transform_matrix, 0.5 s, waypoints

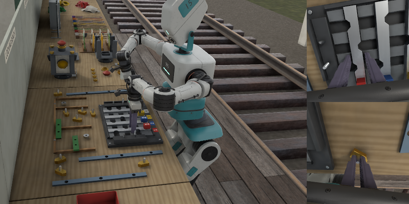R 254 -264 34, -29 6 -96, -19 -98 0, 11. L 350 131 37, 0 0 -100, -3 -100 0, 38. Base. Camera 729 1620 953, -27 -85 -44, -96 27 7
right matrix: 0.940 -0.188 -0.286 0.254 -0.179 -0.982 0.056 -0.264 -0.292 -0.002 -0.957 0.034; gripper: 0.011
left matrix: 1.000 -0.030 0.004 0.350 -0.030 -1.000 0.005 0.131 0.004 -0.005 -1.000 0.037; gripper: 0.038
base: 0.000 0.000 0.000

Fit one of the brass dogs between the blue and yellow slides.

right matrix: 0.946 -0.140 -0.292 0.260 -0.135 -0.990 0.037 -0.251 -0.295 0.005 -0.956 0.093; gripper: 0.000
left matrix: 1.000 -0.013 0.010 0.349 -0.013 -1.000 -0.002 0.146 0.010 0.002 -1.000 0.079
